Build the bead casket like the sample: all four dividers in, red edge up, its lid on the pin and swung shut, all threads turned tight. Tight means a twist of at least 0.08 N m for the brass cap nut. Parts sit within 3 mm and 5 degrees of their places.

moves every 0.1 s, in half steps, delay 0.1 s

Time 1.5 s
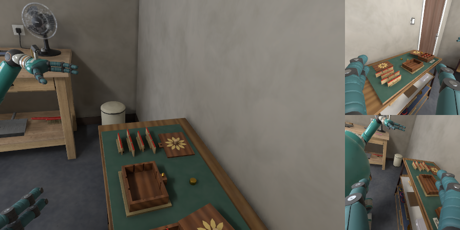C529 R434590309490529595594471519126t500425646i512574647m488574647e448640220 L400582449592507462462503408126t500575645i512426647m488426647e305639454

hold
B504498497
B515493490
B529486481
B541479473
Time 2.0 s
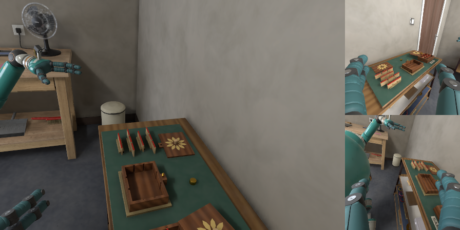C529 R437589308492529595594471517126t500425646i512574647m488574647e449640219 L405582448592506460460504408126t500575645i512426647m488426647e309639455

B548476469
B548476469
B543478472
B533484478
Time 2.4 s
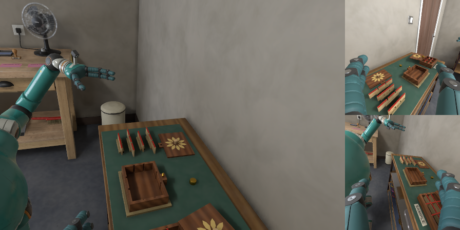C529 R459590300501529596595471508126t500425646i512574647m488574647e461640212 L441582444587507452452503413126t500575645i512426647m488426647e342639459

B520490487
hold
hold
hold
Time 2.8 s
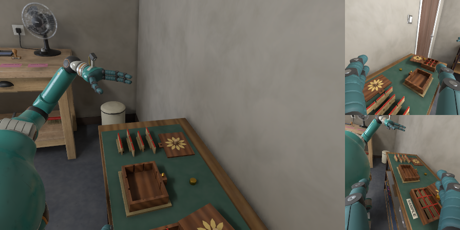C529 R467590297504529596596471505126t500425646i512574647m488574647e467640207 L453582441586507449449503414126t500575645i512426647m488426647e360639459

hold
hold
hold
hold
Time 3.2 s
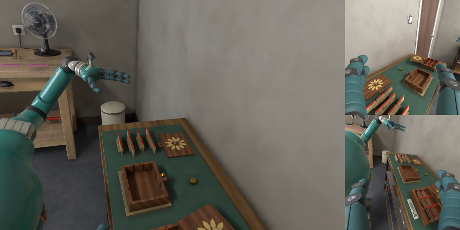C529 R466590297504529596596471505126t500425646i512574647m488574647e467640208 L452582441586507449449503414126t500575645i512426647m488426647e359639459

hold
hold
L503500499
L509502495504504501500e499486504
L525508486507512503500e500466511
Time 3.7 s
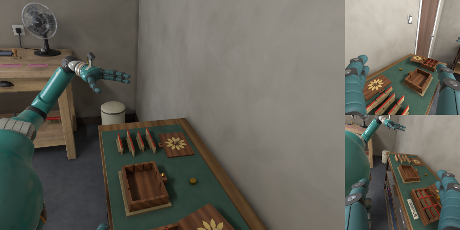C529 R466590297504529596596471505126t500425646i512574647m488574647e467640208 L452582441586507449449504414126t500575645i512426647m488426647e359638460

L544518477510518506500e498442516
L556526473512522509500e499424519
L559532476510520508500e510418517
L556534484508516507500e512432513
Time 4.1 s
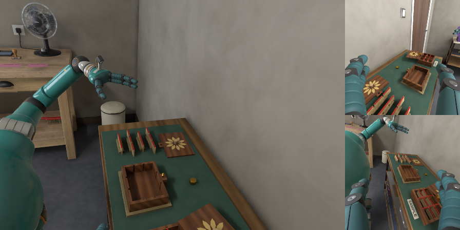C529 R466590297504529596596471505126t500425646i512574647m488574647e467640207 L461586436578515440438507422126t500575645i512426647m488426647e359627463

L543532489506510507500e512448509
L524520494e509468504
L507506499
L500502500500500500500
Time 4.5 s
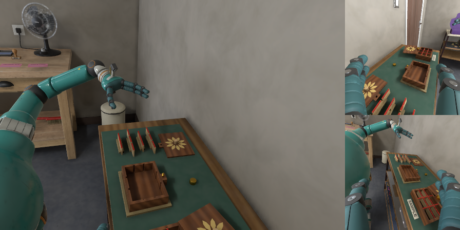C529 R466590297504529596596471505126t500425646i512574647m488574647e467640207 L470592433572521434432507427126t500575645i512426647m488426647e361616465

L500502500
hold
L502500501502500501500t500494500i500506500m500506500
L505506504505504504500t500488500i500512500m500512500
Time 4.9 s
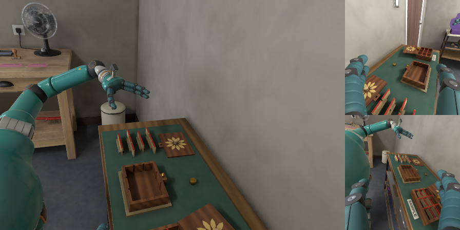C529 R466590297504529596596471505126t500425646i512574647m488574647e467640208 L470593433572521434432507427126t500575645i512426647m488426647e361616465

L510512508509506510500t500488500i500512500m500512500
L516520513517508516500t500490500i500511500m500511500
L523528518522510520500t500493500i500511500m500511500
L524530520526512521500t500495500i500511500m500511500
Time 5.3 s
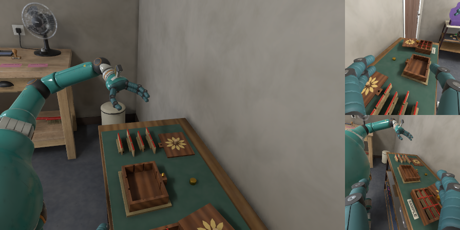C529 R466590297504529596596471505126t500425646i512574647m488574647e467640208 L473596436566534433427508432104t500561646i512440647m488440647e365610466

L524532520528512522500t500495500i500511500m500511500
L525532519528512522500t500494500i500511500m500511500
L525532519529512520500t500493500i500511500m500511500
L525530519529512518500t500492500i500511500m500511500
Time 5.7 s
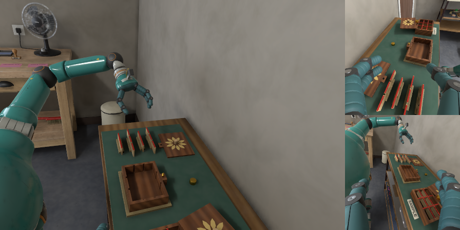C529 R466590297504529596596471505126t500425646i512574647m488574647e467640208 L478604440553557437420508441084t500555646i512454647m488454647e374595466

L525532519529512518500t500491500i500512500m500512500
L525532519529512518500t500491500i500512500m500512500e556442477
L525532519530512516500t500491500i500512500m500512500
L524534516529512514500t500491500i500512500m500512500
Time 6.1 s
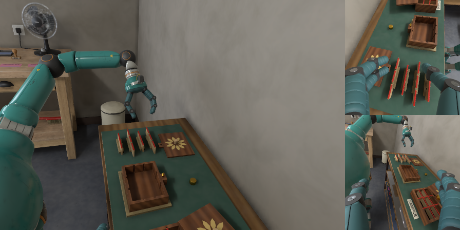C529 R466590297504529596596471505126t500425646i512574647m488574647e467640208 L483611444538576447414509451060t500545646i512467647m488467647e386580461

L522536515527510513500t500489500i500513500m500513500
L520538514525508512500t500488500i500513500m500513500
L516540513522508509500t500488500i500506500m500506500
L513542510519506507500t500487499i500506499m500506499
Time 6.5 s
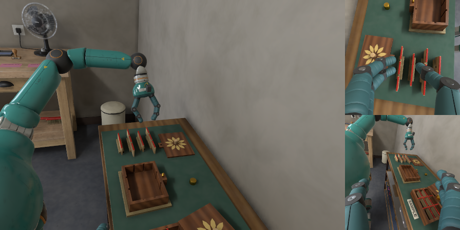C529 R466590297504529596596471505126t500425646i512574647m488574647e467640207 L488619448527588461409510459034t500532646i512481647m488481647e397572456

L512542509515504506500t500486499
L509544506512504503500t500496499i500505499m500505499
L505544504508504501500i500501500m500501500e509510504
L504540501504502501500t500499500e506516507
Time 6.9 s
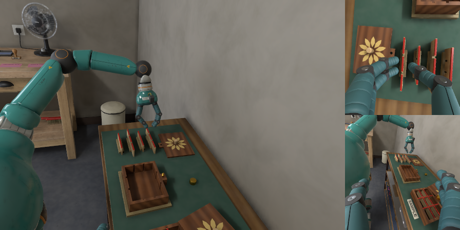C529 R466590297504529596596471505126t500425646i512574647m488574647e467640208 L490629450522593470407510464017t500520645i512486646m488486646e402571454

L502532501502500501500t500489497i500505498m500505498e504514506
L500516500t500500501i500499500m500499500
Lt500500501i500501500m500501500
Lt500495498i500504499m500504499
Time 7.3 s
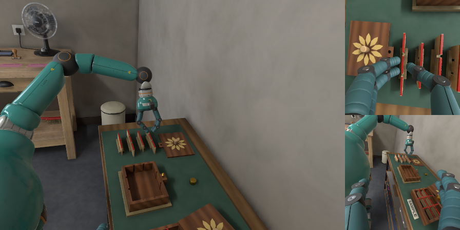C529 R466590297504529596596471505126t500425646i512574647m488574647e467640207 L490635450521593471407510464012t500517645i512487646m488487646e403574455

Lt500499500i500499501m500499501
Lt500499500i500498501m500498501
Li500496501m500496501
L500504500
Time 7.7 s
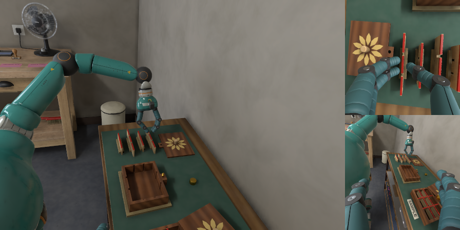C529 R466590297504529596596471505126t500425646i512574647m488574647e467640207 L490635450522593471407510464013t500516645i512486646m488486646e403574455

L502516501
L501528503
L503538503
L504538501500498500500
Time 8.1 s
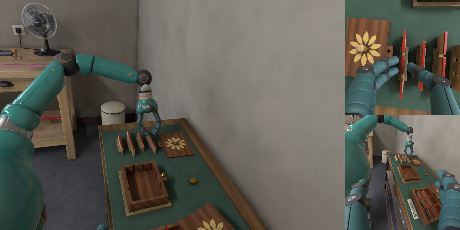C529 R466590297504529596596471505126t500425646i512574647m488574647e467640207 L490639450522593471407510464014t500516645i512485646m488485646e404574456

L502532501
L500522500
hold
L500502500
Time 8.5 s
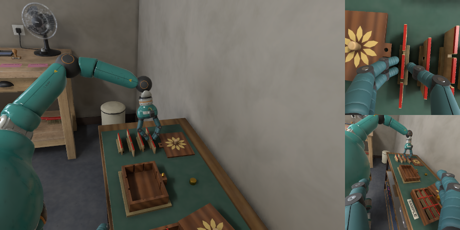C529 R466590297504529596596471505126t500425646i512574647m488574647e467640207 L491645450522593471407510464014t500516645i512485646m488485646e405576456

Lt500499500i500501500m500501500
Lt500496500i500505500m500505500
hold
Lt500496500i500505500m500505500
Lt500496500i500505500m500505500
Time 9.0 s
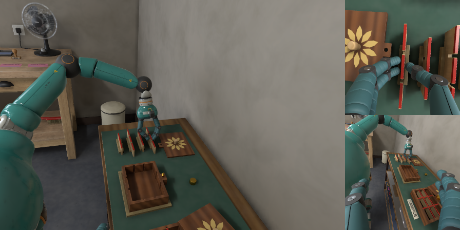C529 R466590297504529596596471505126t500425646i512574647m488574647e467640207 L491645450522593471407510464006t500513645i512489647m488489647e405576456

Lt500496500i500505500m500505500
Lt500496500i500505500m500505500
Lt500496498i500504498m500504498
Lt500487494i500510495m500509495
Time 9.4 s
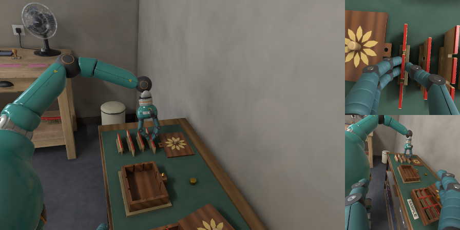C529 R466590297504529596596471505126t500425646i512574647m488574647e467640207 L491645450522593471407510463002t500511646i512492647m488492647e405576456

Lt500480489i500515492m500515492
Lt500479488i500515492m500515492
Li500516492m500516492
Lt500480489
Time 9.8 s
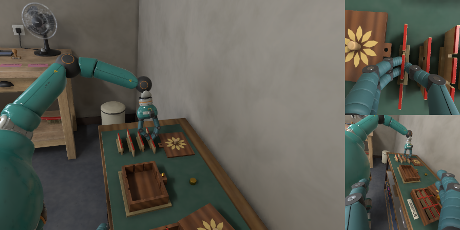C529 R466590297504529596596471505126t500425646i512574647m488574647e467640207 L491645450522593471407510463000t500509645i512493646m488493646e405576456

hold
hold
L500484500
L500464500
L500442500
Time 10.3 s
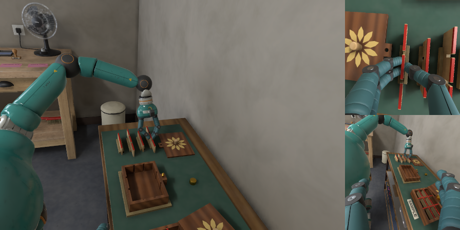C529 R466590297504529596596471505126t500425646i512574647m488574647e467640207 L491643450522593471407510463000t500509644i512493646m488493646e405575456

L500432500
L500440500
L501460498
L502478501
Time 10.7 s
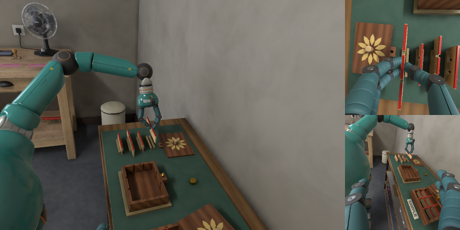C529 R466590297504529596596471505126t500425646i512574647m488574647e467640207 L491630450522593471408510463000t500509644i512493646m488493646e404573455

hold
L500500500
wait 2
L499498502
L496496505
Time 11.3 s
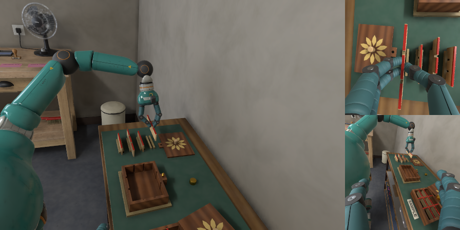C529 R466590297504529596596471505126t500425646i512574647m488574647e467640207 L491628450522593471407510463000t500509644i512493646m488493646e404572454

L492492510500496500500
L485488516502494501500
L481484520502494501500
L477484525500492500500
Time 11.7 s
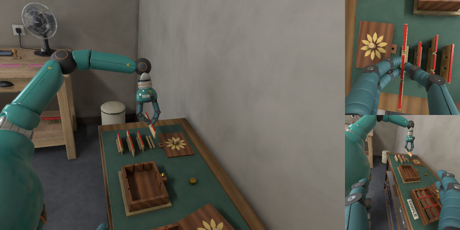C529 R466590297504529596596471505126t500425646i512574647m488574647e467640207 L488626453522593472409510461000t500509644i512493646m488493646e402572455

L474482526500490500500e472498506
L469482529500490500500e470498505
L467482528500490500500e467502506
L465486529502488501500e466510510
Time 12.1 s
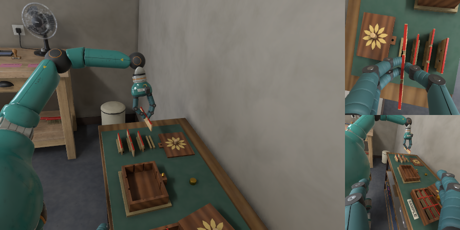C529 R466590297504529596596471505126t500425646i512574647m488574647e467640208 L482622459525593474412511454000t500509644i512493646m488493646e396572456

L465488527502488501500e466510510
L464492526500488500500e465516512
L465496523499490502500e467520513
L469502518501490503500e473524513
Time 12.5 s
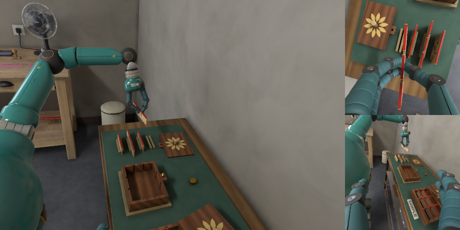C529 R466590297504529596596471505126t500425646i512574647m488574647e467640207 L474619465527593477416511446000t500509644i512493646m488493646e388575459

L473506513502490501500e473526513
L479510509500492500500e475532514
L485514500500494500500e481534514
L491518494e489528511
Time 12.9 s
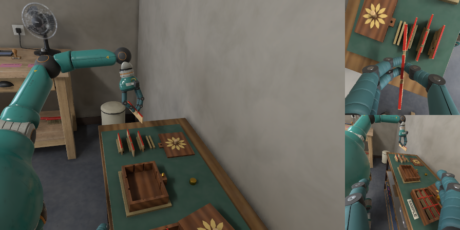C529 R466590297504529596596471505126t500425646i512574647m488574647e467640207 L468622468528594479421511440000t500509644i512493646m488493646e381583463

L497516490502498501500e497520507
L500514489e497506501
L502510490e501520509
L506508490e510546517
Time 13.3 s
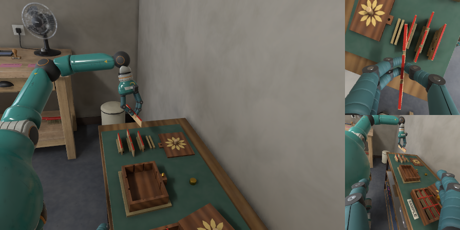C529 R466590297504529596596471505126t500425646i512574647m488574647e467640207 L468624466528594480421511439000t500509644i512493646m488493646e380586464

L513516479499502502500e523570522
L523518464500506500500e535572520
L530516456500508500500e542560514
L535508451502510501500e555546509
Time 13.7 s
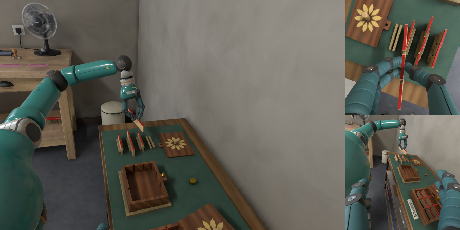C529 R466590297504529596596471505126t500425646i512574647m488574647e467640208 L472628460527594479419511442000t500509644i512493646m488493646e387601468

L536504448502510501500e561542505
L537500446500512500500e562532501
L537496444500512500500e562522497
L536490443500512500500e561514494
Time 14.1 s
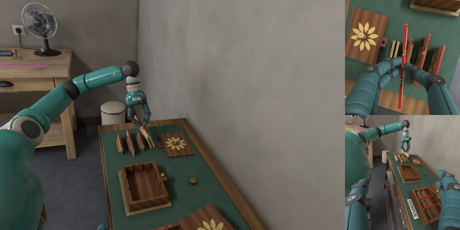C529 R466590297504529596596471505126t500425646i512574647m488574647e467640207 L479629449525594478415510448000t500509644i512493646m488493646e397608469

L536488443500512500500e559510491
L531488444500512500500e556508490
L530480447501510498500e555500487
L526482452500510500500e548498487
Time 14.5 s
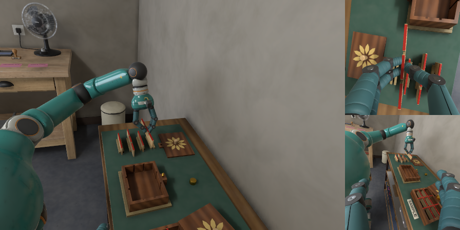C529 R466590297504529596596471505126t500425646i512574647m488574647e467640207 L487626437523594476411511456000t500509644i512493646m488493646e411610467

L522482457498510499500e539496488
L517484462498508499500
L513486467500506500500
L510488474500504500500
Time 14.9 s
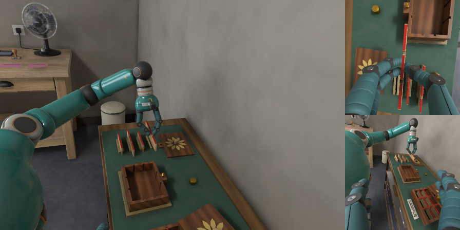C529 R466590297504529596596471505126t500425646i512574647m488574647e467640208 L491622428522594474408511462000t500509644i512493646m488493646e420609464

L507490481500504500500
L504494489
L502498494
hold
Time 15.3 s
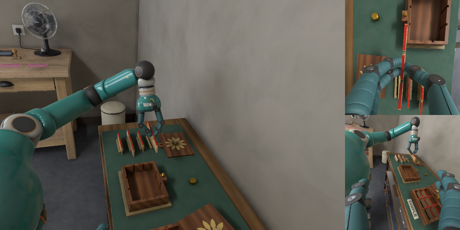C529 R466590297504529596596471505126t500425646i512574647m488574647e467640208 L493620424521594474407511464000t500509644i512493646m488493646e425609463

hold
L501502481e500488500
L503506460502500501500e505482498
L505510433e527488487
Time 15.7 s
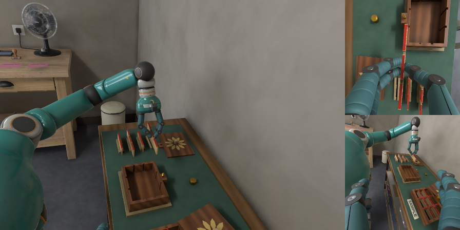C529 R466590297504529596596471505126t500425646i512574647m488574647e467640207 L493621421521594474407510464000t500509644i512493646m488493646e425608463

L506512410502500501500e546500477
L506516399504500501500e558502469
L507518397504500501500
L505520401
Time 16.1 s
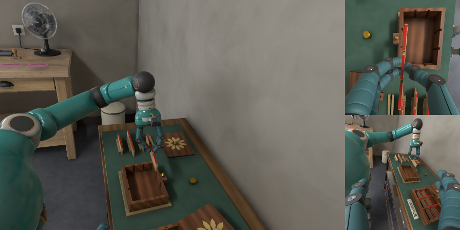C529 R466590297504529596596471505126t500425646i512574647m488574647e467640207 L495624399520595477407510464000t500509644i512493646m488493646e437607456

L505524412502500501500
L504528441
L501530470
L499520491
